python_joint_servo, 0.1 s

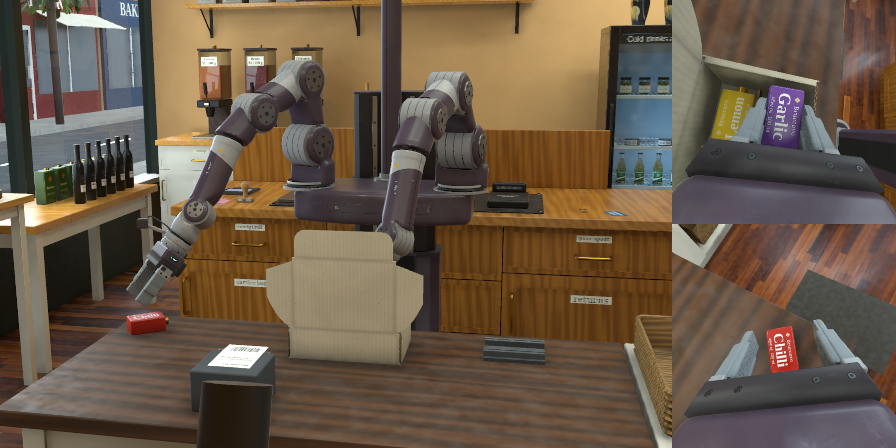R joints 33 8 96 45 -125 15 -41, 429 -488 83, 40 -51 -76, -78 -62 1, 79. L joints -15 36 60 59 -108 -42 -136, 434 -59 64, -4 -65 -76, -100 -1 6, 48. Torso joints 783. Base. Camera 2122 349 593, -96 -22 -19, -22 98 -1
right.servo_j([0.583, 0.137, 1.684, 0.791, -2.174, 0.257, -0.710])
right.gripper.move(0.079)
left.servo_j([-0.261, 0.628, 1.044, 1.028, -1.884, -0.734, -2.373])
left.gripper.move(0.048)
torso.move(0.783)
base.move(0.000, 0.000, 0.000)

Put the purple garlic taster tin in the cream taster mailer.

right.servo_j([0.583, 0.138, 1.683, 0.790, -2.174, 0.257, -0.710])
left.servo_j([-0.265, 0.611, 1.064, 1.035, -1.863, -0.727, -2.396])
left.gripper.move(0.042)
